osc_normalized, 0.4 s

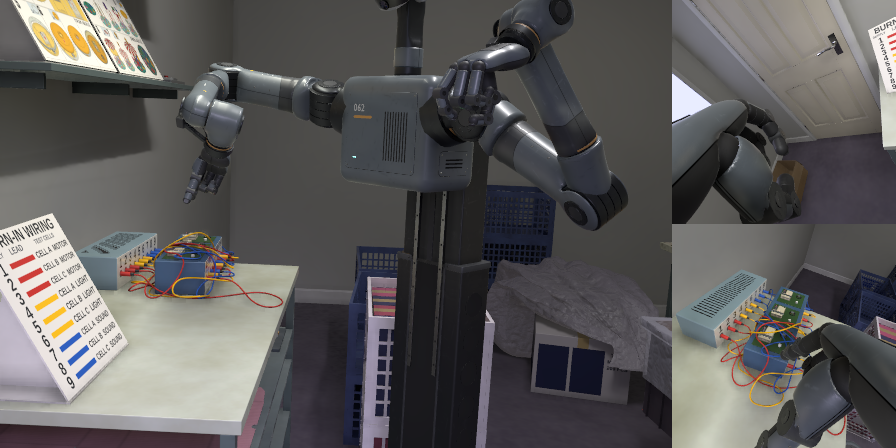R 409 -317 1100, 33 -19 -93, -67 -74 -8, 70, tips 17 -13 122, 29 102 125, 6 44 75, -13 40 67. L 392 440 1297, 20 -2 -98, -97 11 -20, 10, tips 18 -28 107, 26 -65 109, 6 -44 75, -13 -40 67. Base. Camera 1235 1110 1307, -66 -74 -16, -75 66 4

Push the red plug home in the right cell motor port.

done
